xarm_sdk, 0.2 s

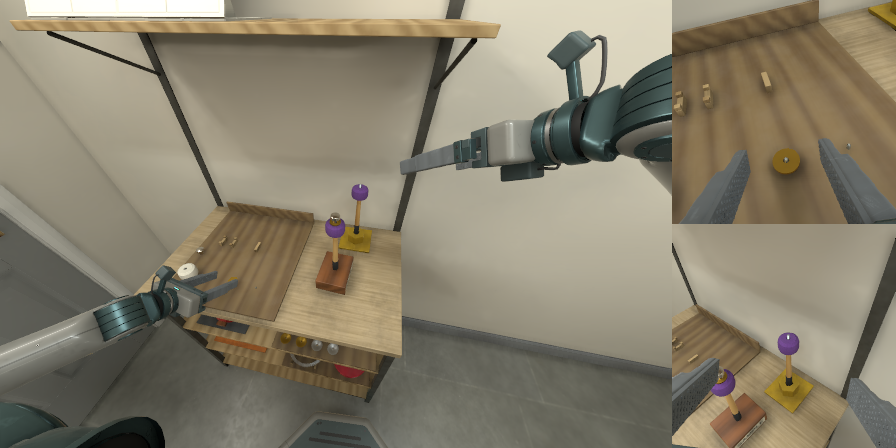R 538 -137 1302, 67 45 -59, 47 -87 -14, 128. L 482 399 908, 76 -22 -61, -28 -96 0, 69. Base. Camera 136 10 1512, 72 8 -69, 11 -99 0
right.set_servo_cartesian([537.9, -137.1, 1302.0, -166.4, -52.5, 17.2])
right.set_gripper_position(850)
left.set_servo_cartesian([481.7, 399.4, 907.7, 179.9, -52.2, -15.9])
left.set_gripper_position(460)
base.move(0.0, 0.0, 0.0)

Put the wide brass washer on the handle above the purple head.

right.set_servo_cartesian([537.6, -137.2, 1302.1, -166.4, -52.6, 17.2])
left.set_servo_cartesian([484.9, 399.0, 902.5, 179.8, -52.2, -15.4])
left.set_gripper_position(321)
base.move(0.0, -0.1, 0.0)
